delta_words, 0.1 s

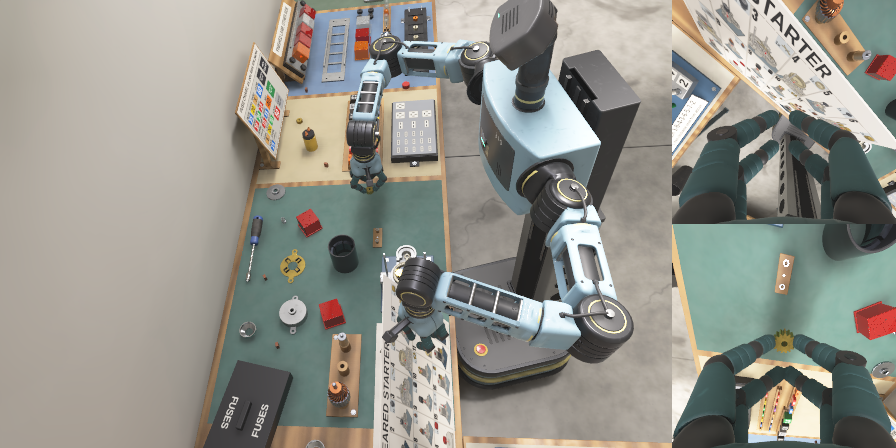R -91 1174 997, -2 100 9, -99 -1 -12, 15, tips 19 -15 130, 19 16 130, -19 6 127, -19 -6 127. L 15 1044 466, 0 100 1, -62 0 78, 9, tips 19 12 131, 19 -13 131, -19 -13 131, -19 13 131. Base. Camera 2124, -13 80 59, 99 16 0

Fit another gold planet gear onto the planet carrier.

R right 25 up 24 near 66 ccw 3 close 15t500513495i500479491m500489494r500511494 L right 0 tipaway 0 open 1t500500500i500500500m500500500r500500500 B500500500
